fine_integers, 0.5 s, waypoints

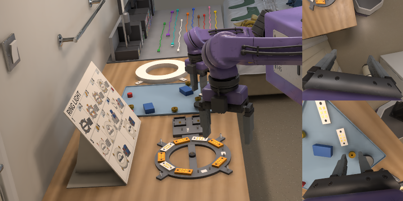R 278 -446 57, 1 1 -100, -49 87 1, 36. L 472 328 281, 0 0 -100, -72 69 0, 94. Base. Camera 855 1316 868, -19 -89 -41, -96 26 -12
27791,-44564,5700,-7898,30302,145,3593,47171,32823,28104,12316,-28893,22,9400,0,0,0

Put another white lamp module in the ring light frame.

19620,-55589,4555,-7071,30633,83,3593,47212,32802,28093,12318,-28901,10,9400,-3,1,-5
